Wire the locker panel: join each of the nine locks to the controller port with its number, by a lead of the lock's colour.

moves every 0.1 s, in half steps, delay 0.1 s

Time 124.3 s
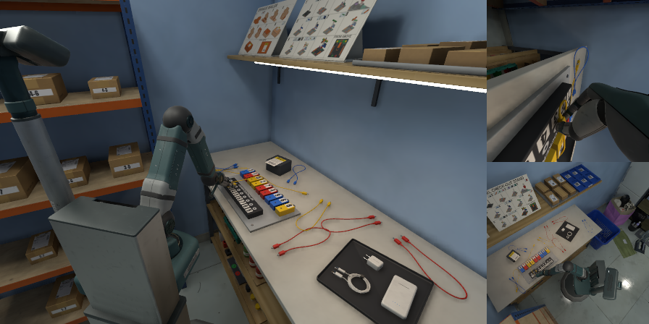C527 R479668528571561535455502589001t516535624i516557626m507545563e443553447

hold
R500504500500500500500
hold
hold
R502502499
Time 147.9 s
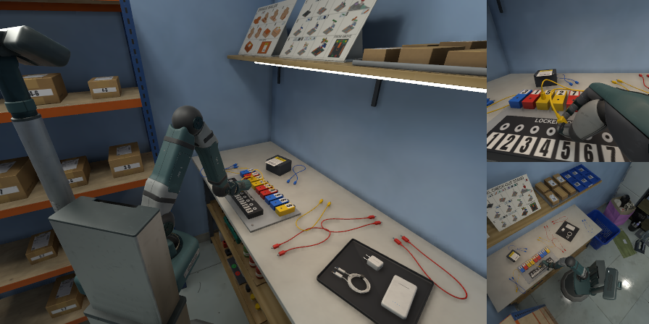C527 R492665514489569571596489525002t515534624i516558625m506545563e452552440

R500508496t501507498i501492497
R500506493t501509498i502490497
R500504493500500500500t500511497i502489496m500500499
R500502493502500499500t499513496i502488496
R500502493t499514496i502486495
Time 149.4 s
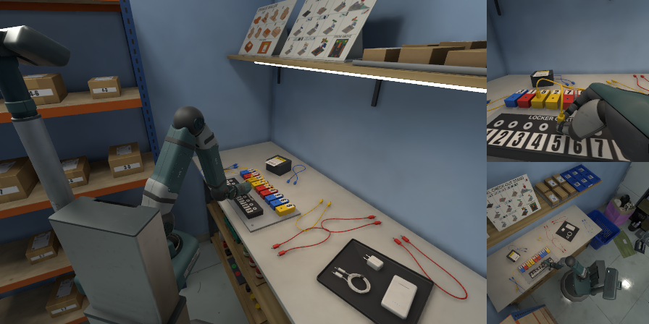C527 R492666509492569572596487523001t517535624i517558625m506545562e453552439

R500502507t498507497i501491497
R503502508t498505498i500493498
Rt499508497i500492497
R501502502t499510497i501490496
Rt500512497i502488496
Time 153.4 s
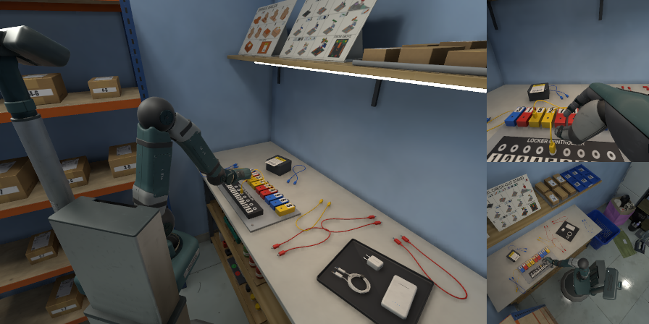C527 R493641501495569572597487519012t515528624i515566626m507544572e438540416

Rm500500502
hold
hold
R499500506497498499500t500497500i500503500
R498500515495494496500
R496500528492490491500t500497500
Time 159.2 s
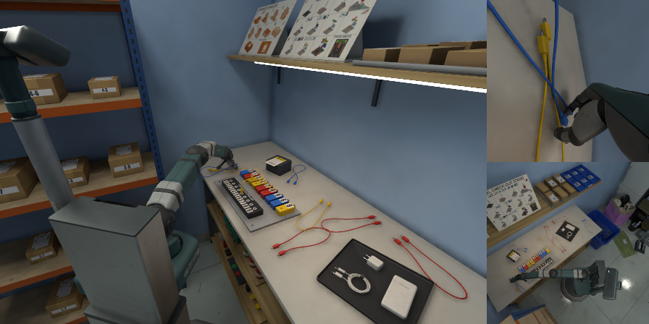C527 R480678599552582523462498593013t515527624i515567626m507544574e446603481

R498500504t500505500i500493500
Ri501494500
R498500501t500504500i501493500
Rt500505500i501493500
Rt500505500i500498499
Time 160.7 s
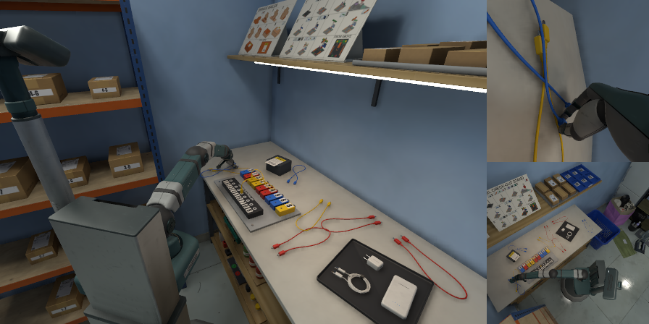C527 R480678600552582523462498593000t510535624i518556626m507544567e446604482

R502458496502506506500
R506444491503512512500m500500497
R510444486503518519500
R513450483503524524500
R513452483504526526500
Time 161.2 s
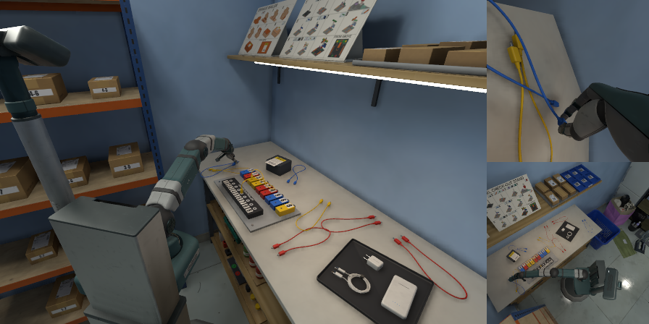C527 R481666598545587520473492596000t511535624i517556626m507544564e446596479

R512452481503524524500
R514452482505524523500t505518494m500501499
R516456480506526525500
R520460483506526525500
R522466486505526523500
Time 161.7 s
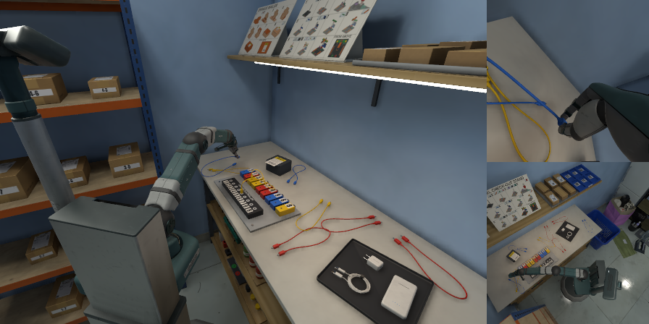C527 R484654592528595515500484599001t510535624i517556626m507545563e448586474

R529474489507526522500
R534480490508526521500
R540484492508526521500
R542490495508526521500
R548498498510528520500
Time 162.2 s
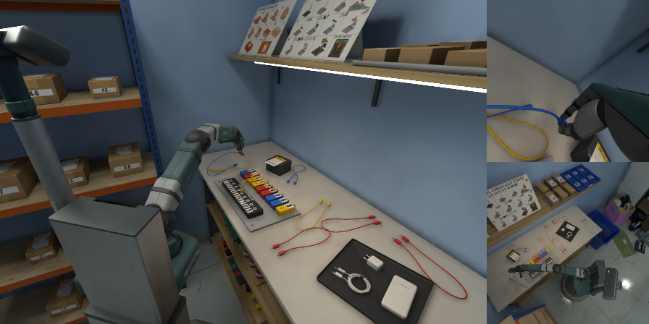C527 R491648590513598517525480595001t510535624i517556626m507545563e451583472

R554504499510528520500
R554506499510528520500
R553508497510526520500t504518494
R547506496512526519500
R542502492512526519500
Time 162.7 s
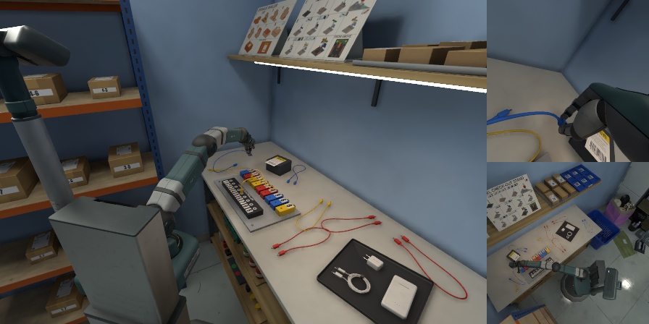C527 R505649590498597525554480581000t510535624i517555626m507545563e457588472

R532496487511526521500
R519494481509526522500
R503486475509524522500
R489480467508524524500
R477480460507524526500
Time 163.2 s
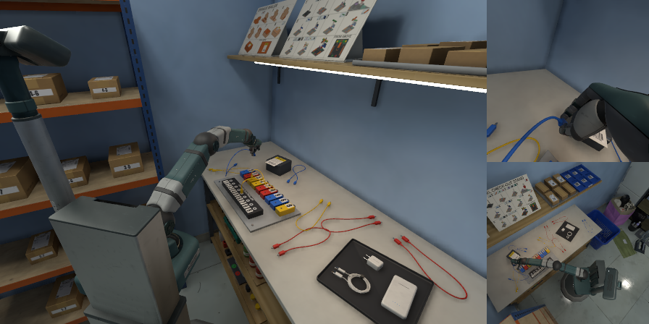C527 R510647586485592537576486564000t509535624i517555626m507545563e460585469

R472484459506522525500
R467488459506522525500
R467494459504522526500
R468502461504522526500
R471510466505522523500
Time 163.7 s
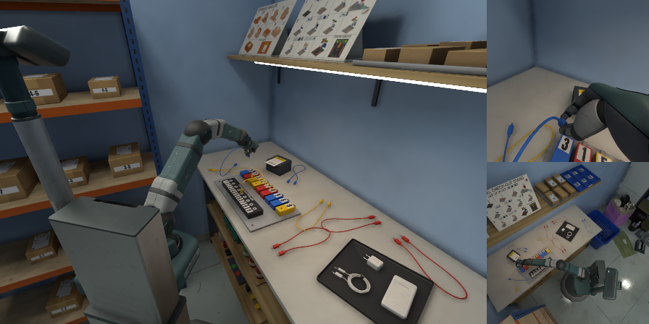C527 R501644575473584547589503546000t509535624i518555626m507545563e455570461

R477522472504520521500
R483530477503516517500
R489530486502512511500
R493524493500506507500
R498514497
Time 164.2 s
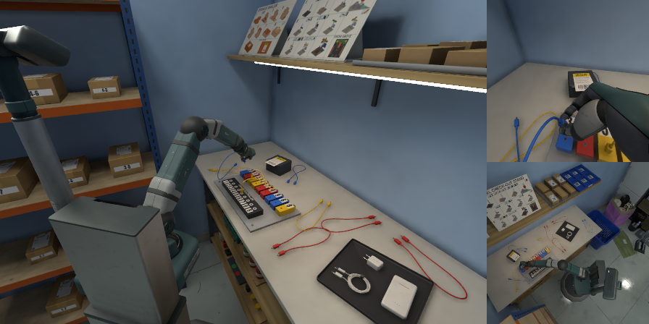C527 R496650569468577555593516532000t509535624i518555626m507545563e453565457

hold
R500500500500500500500
hold
Rt506516495i502482493
Rt506514496i502484494
Rt506512497i501486495
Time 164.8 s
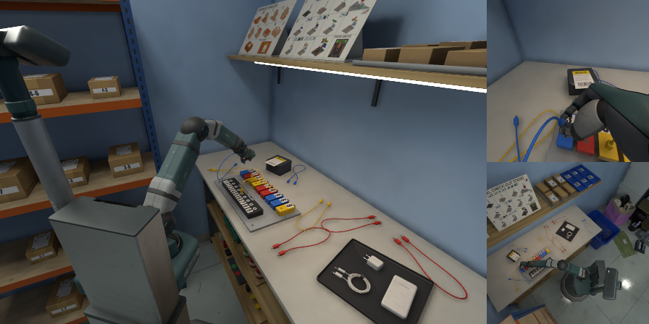C527 R496651569467577555593517532000t509535624i518555626m507545563e453566458

Rt506511497i499488495
Rt505510498
Ri500489496
Rt505510497
Rt504511497i501490497
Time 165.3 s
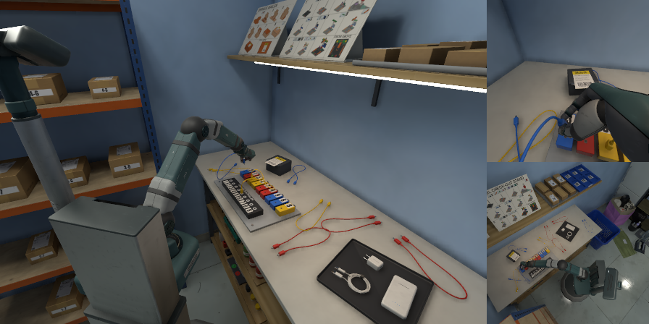C527 R496651569467577555593517532002t510533625i517555626m507545563e453566458

hold
Rm500500501
Rt503510498
Rt503509498
Ri501491497m500500501
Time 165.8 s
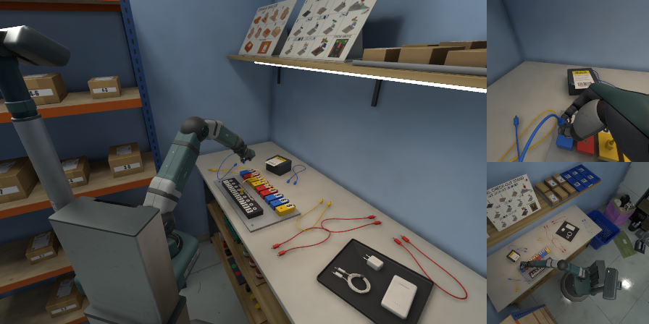C527 R496651569467577555593517532002t510533625i516556626m507545563e453566458

Rt503509498m500499502
Rt503508498i501492497
Rm500499502
hold
Ri501493498m500500502
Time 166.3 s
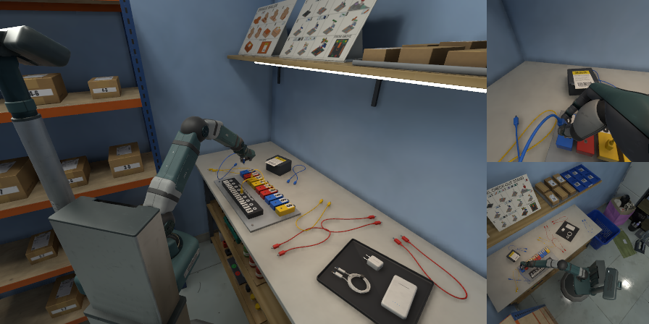C527 R496651569467577555593517532002t510533625i516555626m507544565e453566458

hold
hold
hold
Rt503512497i502489496
Rt504516495i503484494m500500499
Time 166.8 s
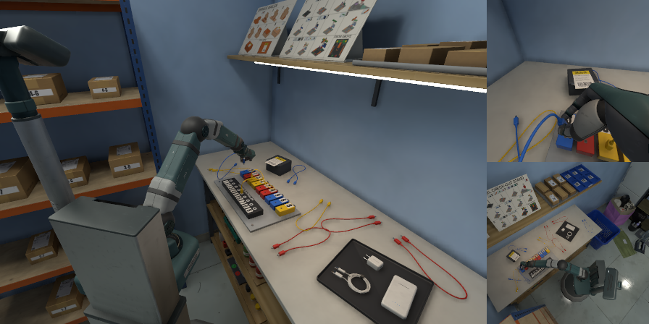C527 R496651569467577555593517532002t510533625i516556626m507544567e453566458

Rt504517495i503483494m500500497
Rt503517495
Ri502484494m500500497
Rm500501498
hold
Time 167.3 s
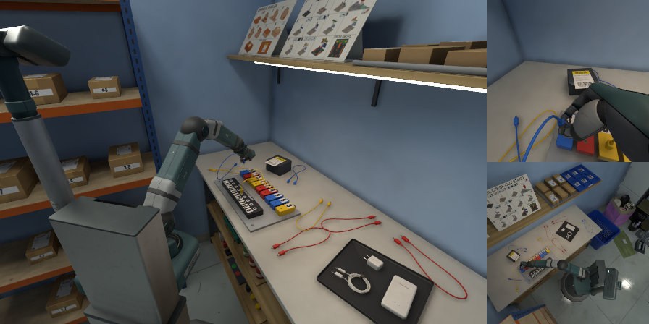C527 R496651569467577555593517532001t509534624i517555626m507544565e453566458

hold
R501510502501502502500
R500520504t505518495i503483494
R500532504499502503500i503483493
R500540504499502503500
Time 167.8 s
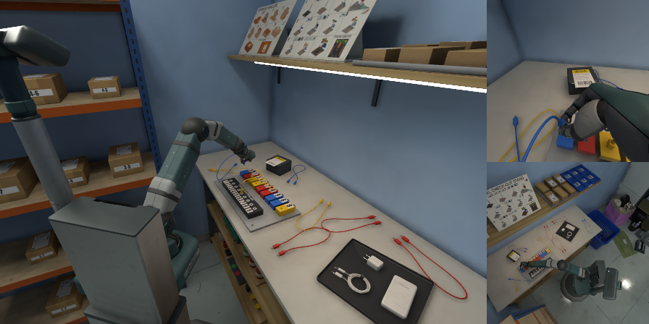C527 R496653569467577555593517531001t509534624i516555626m507545563e453567459

R501536502
R500526500
R500512500
hold
hold
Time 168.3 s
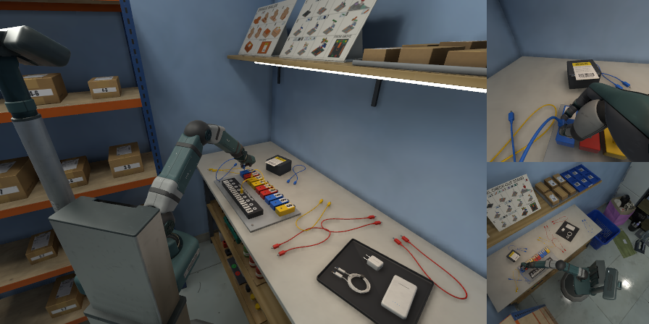C527 R496661570467576555593519530001t508533625i516554626m507545563e455571462

Rt505517495i503485494
Rt504515496i502487495
Rt504513496i502488496
Ri501489496
Rt505512497
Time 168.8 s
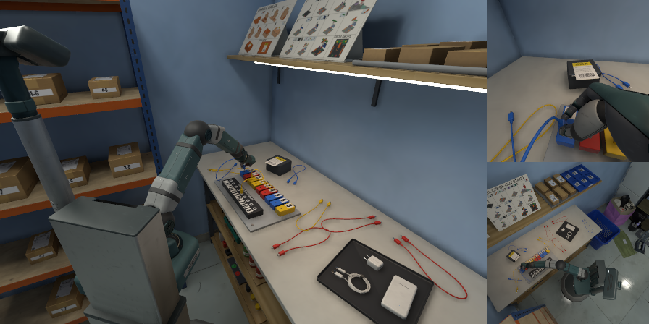C527 R496661570467576555593519530001t508534624i516555626m507545563e455571462

Rt505511497i502489496
hold
Rt505510498i502490497
hold
Ri501491497
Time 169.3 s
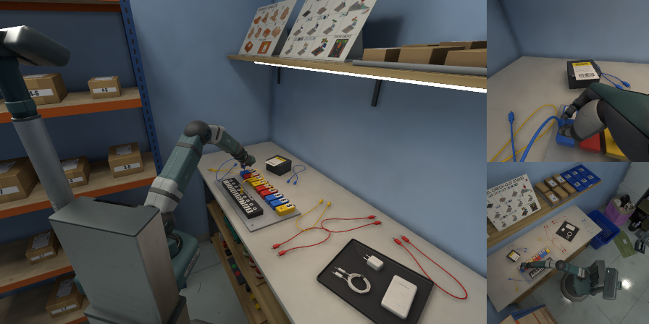C527 R496661570467576555593519530002t509533624i517555626m507545563e455571462

hold
Rm500500501
Rt504510498
Rt504509498i501492497m500499502
hold
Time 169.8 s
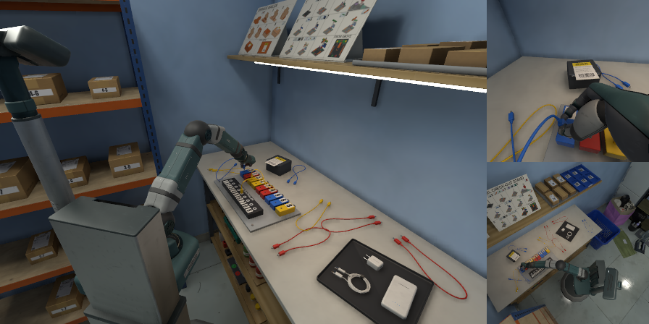C527 R496661570467576555593519530002t510533625i517555626m507545564e455571462

Rt504508498i501493498m500499502
hold
Rm500500502
hold
hold
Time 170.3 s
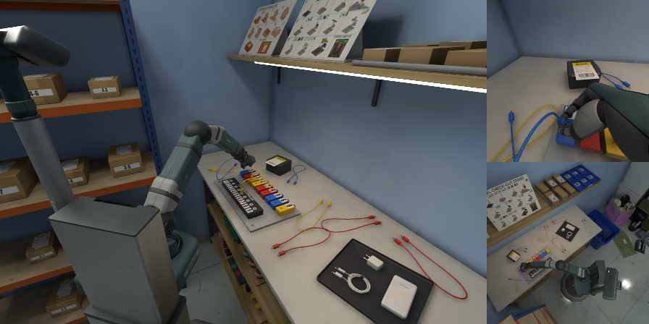C527 R496661570467576555593519530002t511533625i517556627m507544567e455571462

Rt502511497i501488496
Rt503516495i502484494m500500499
Rt503517495i502483494m500500497
hold
hold
Rt504516495m500501498
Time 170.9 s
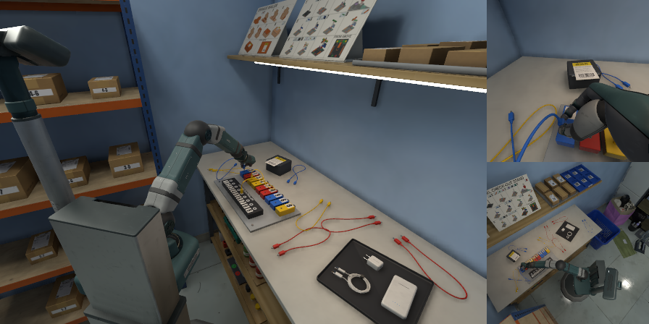C527 R496661570467576555593519530001t510534624i516555626m507544565e455571462

hold
hold
R501504502t504519494i503481492
R501508502t504520493i503480491
R501510502
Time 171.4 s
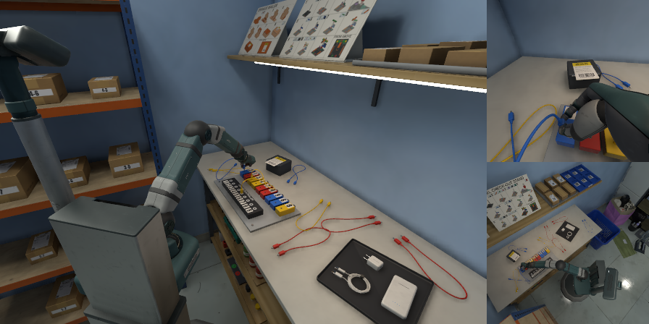C527 R496661570467576555593519530001t509534624i516555626m507545563e455571462

R500508500i501482492
R500508500t509518494i497486494
R502508499t512514496i495487494
R502508499
R501506497502500499500
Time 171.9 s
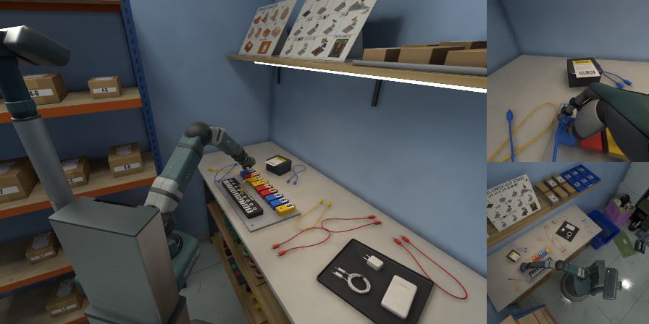C527 R496664570467576555593519530000t503542621i523551625m507545563e455572463

R500504493510502496500
R503502489516502492500
R504500491520500490500
R502502492518500491500
R505504492511502495500
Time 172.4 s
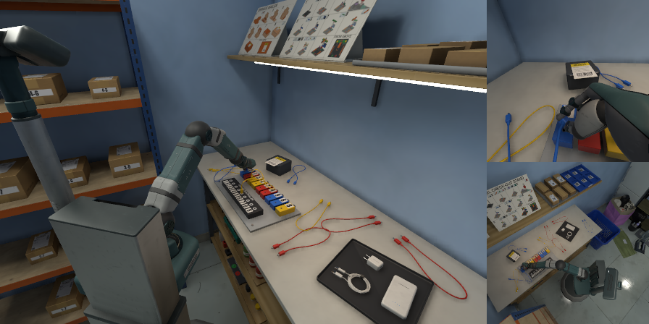C527 R497664569471572563594511531000t505544621i526549625m507545563e455571462

R505502492
R503500493
R500500496
R494500499
R492500503500498500500
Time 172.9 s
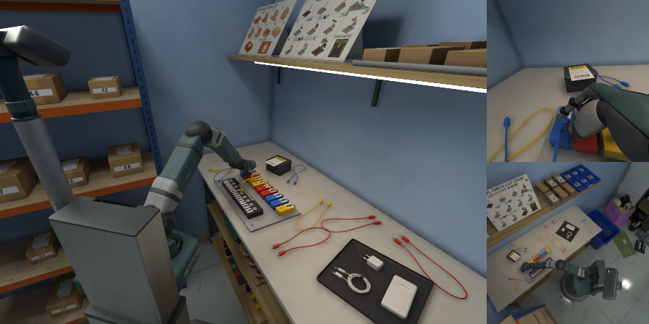C527 R498665567473569567595507531000t505545621i526549625m507545563e456571461

R496502505
R500502507
hold
R501500502
hold
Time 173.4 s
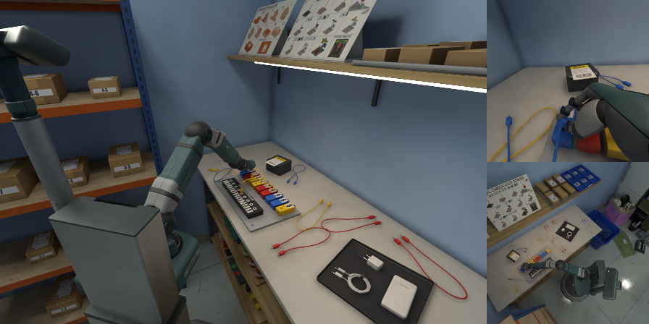C527 R497665568473569567595507532000t505545620i526549625m507545563e455571462

hold
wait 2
R500490500
R500484500497498499500
R498486501492496498500
R499494503489494497500
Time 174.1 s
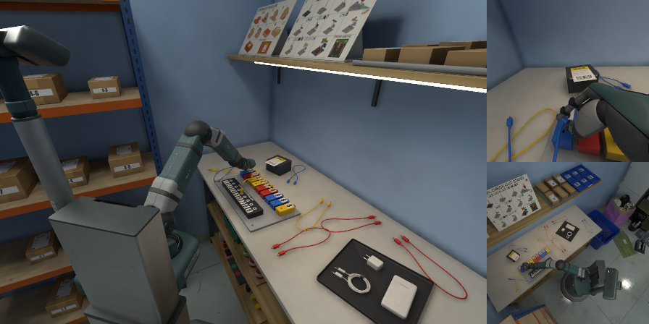C527 R497663568472571565594507532000t505546620i526549625m507545563e455570461

R499498503487494499500
R499496503487494499500
R498496501487492499500
R498498501486492497500
R499498503487492499500
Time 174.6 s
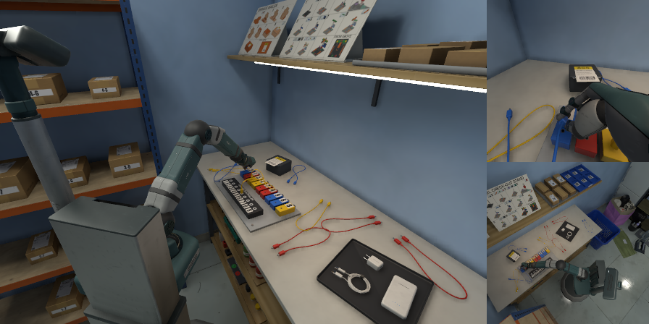C527 R496662568470578555592509537000t505546620i526549625m507545563e455570461

R498498504487492499500
R498498504486492500500
R499498503486492500500
R499498503487492499500
R499498503487492499500
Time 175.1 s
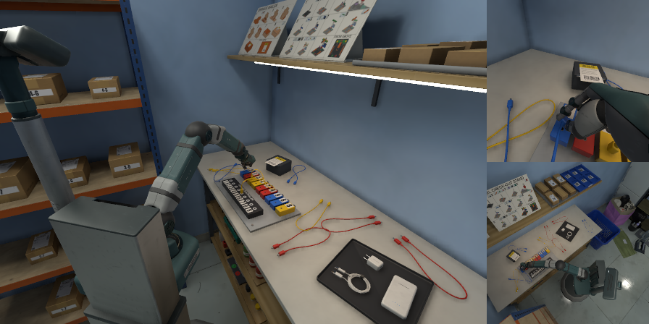C527 R496662569468585542590513542000t505546620i526549625m507545563e455572462

R499498503487492499500
R498498501488492500500
R498498501488492500500
R499498503488492500500
R498498504487490499500
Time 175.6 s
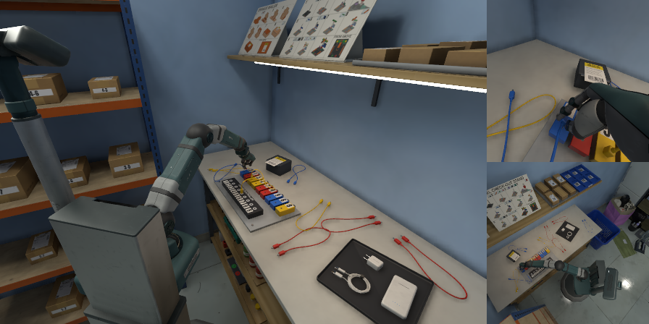C527 R496662569466589530587518547000t505546620i526549625m507545563e456574464

R498500504488490500500
R499500503488492500500
R499498503488492500500
R498498501490492499500
R498498501493494500500
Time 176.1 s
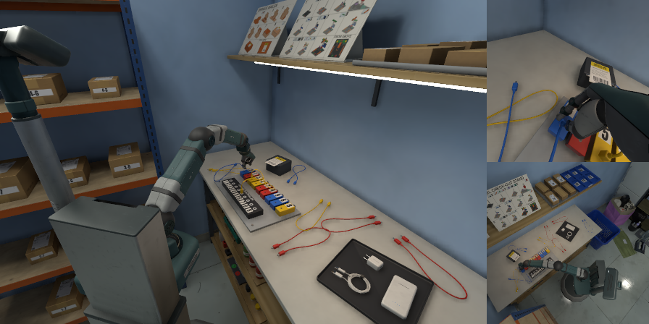C527 R495662569464592517583523552000t505546620i526549625m507545563e457578467

R498500501496498500500
hold
R500500500
hold
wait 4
Rt511504500i493490496
